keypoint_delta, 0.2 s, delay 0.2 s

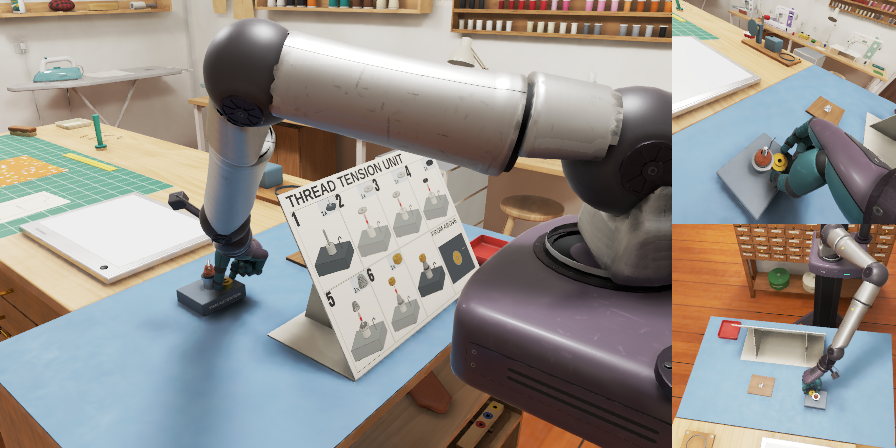R -209 500 915, -34 93 16, 38 -2 92, 18, tips 15 24 124, 15 70 125, 7 43 74, -10 40 66, -21 40 60. Base. Camera 546, 0 39 92, 100 1 0

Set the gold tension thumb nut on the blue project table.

R499501499503499508496499492t499506500i500492500m500500500r501500499l500500500 B500500500
